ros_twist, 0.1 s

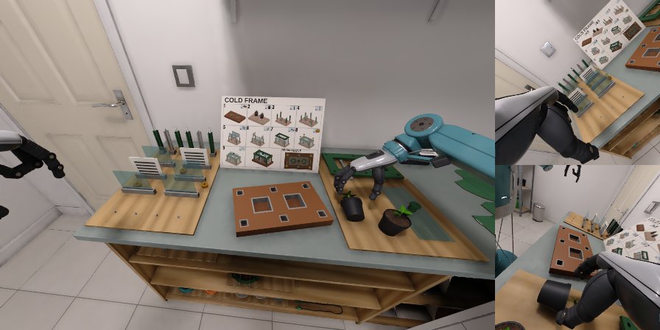R 578 -284 903, -26 4 -96, 22 98 -2, 74, tips 15 3 124, 24 91 125, 6 92 125. L 359 393 1072, 0 0 -100, -100 0 0, 49, tips 15 -3 125, 16 -90 125, 6 -44 75. Base. Head 6 37. Camera 199 9 1272, 79 8 -61, 10 -99 0

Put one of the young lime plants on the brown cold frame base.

right_twist: {linear: {x: -0.015, y: 0.001, z: -0.026}, angular: {x: 0.08, y: 0.06, z: 0.46}}
right_gripper: {position: 0.074}
right_thumb: {thumb_x: 0.000, thumb_y: 0.000, thumb_z: 0.000}
right_index: {index_x: 0.000, index_y: 0.000, index_z: 0.000}
right_middle: {middle_x: 0.000, middle_y: 0.000, middle_z: 0.000}
left_twist: {linear: {x: 0.000, y: 0.000, z: 0.000}, angular: {x: 0.00, y: 0.00, z: 0.00}}
left_gripper: {position: 0.049}
left_thumb: {thumb_x: 0.000, thumb_y: 0.000, thumb_z: 0.000}
left_index: {index_x: 0.000, index_y: 0.000, index_z: 0.000}
left_middle: {middle_x: 0.000, middle_y: 0.000, middle_z: 0.000}
cmd_vel: {linear: {x: 0.000, y: 0.000}, angular: {z: 0.00}}
head: {pan: 0.00, tilt: 0.00}
